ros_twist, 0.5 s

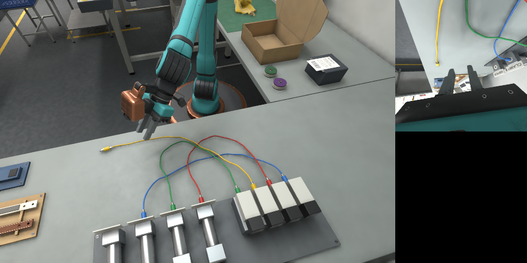R 659 -176 107, 50 -45 -74, 68 73 1, 30. Camera 1035 35 625, -60 -6 -80, -7 100 -3

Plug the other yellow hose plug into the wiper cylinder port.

twist: {linear: {x: -0.026, y: -0.195, z: -0.041}, angular: {x: 0.00, y: 0.00, z: -0.45}}
gripper: {position: 0.030}
